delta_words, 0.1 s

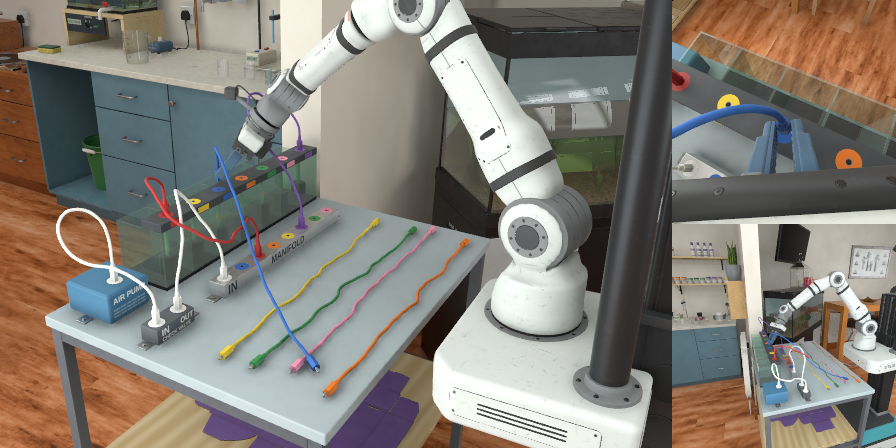R -229 487 1319, -63 77 0, 0 0 100, 14. Camera 671, 1 42 91, 100 -2 0

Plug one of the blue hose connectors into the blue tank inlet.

R left 1 up 1 near 2 tipaway 0 close 13
